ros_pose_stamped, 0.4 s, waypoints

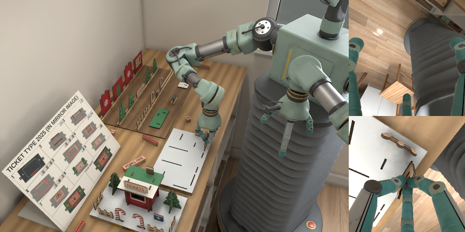R 325 -211 64, 0 0 -100, -49 87 0, 0, tips 0 -9 146, 5 4 145, -5 4 145. L 310 90 317, 0 0 -100, 0 -100 0, 142, tips 0 82 147, 71 -41 147, -71 -41 147. Base. Camera 1051 421 1053, -48 -56 -67, -76 65 0
right_pose: {position: {x: 0.3254, y: -0.2106, z: 0.0643}, orientation: {x: 0.256, y: -0.967, z: -0.001, w: 0.002}}
right_gripper: {position: 0.0000}
right_thumb: {thumb_x: 0.0000, thumb_y: -0.0093, thumb_z: 0.1458}
right_index: {index_x: 0.0050, index_y: 0.0040, index_z: 0.1448}
right_middle: {middle_x: -0.0046, middle_y: 0.0041, middle_z: 0.1447}
left_pose: {position: {x: 0.3100, y: 0.0895, z: 0.3167}, orientation: {x: -1.000, y: 0.000, z: 0.001, w: 0.001}}
left_gripper: {position: 0.1421}
left_thumb: {thumb_x: 0.0000, thumb_y: 0.0820, thumb_z: 0.1466}
left_index: {index_x: 0.0711, index_y: -0.0410, index_z: 0.1465}
left_middle: {middle_x: -0.0711, middle_y: -0.0410, middle_z: 0.1465}
base: {forward: 0.0000, left: 0.0000, turn_left: 0.000}

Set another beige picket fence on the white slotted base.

right_pose: {position: {x: 0.3264, y: -0.2102, z: 0.0504}, orientation: {x: 0.249, y: -0.969, z: 0.008, w: 0.002}}
right_gripper: {position: 0.0446}
right_thumb: {thumb_x: 0.0000, thumb_y: 0.0229, thumb_z: 0.1213}
right_index: {index_x: -0.0280, index_y: -0.0167, index_z: 0.1081}
right_middle: {middle_x: 0.0305, middle_y: -0.0178, middle_z: 0.1071}
left_pose: {position: {x: 0.3097, y: 0.0893, z: 0.3168}, orientation: {x: -1.000, y: 0.000, z: 0.000, w: 0.001}}
